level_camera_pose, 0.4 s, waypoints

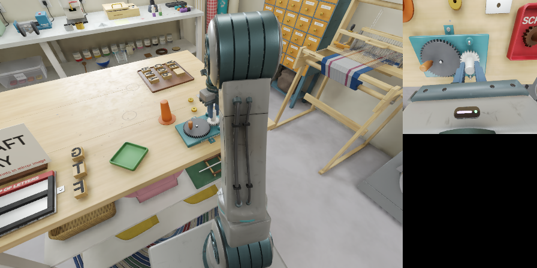R 49 500 586, 0 100 0, 85 0 53, 21. Base. Head -23 47. Camera 568, 0 73 68, 100 0 0
R512625396500600500585500553021 B500500500 E500500

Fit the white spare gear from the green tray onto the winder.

R512625396500600500585500553038 B501500500 E500499
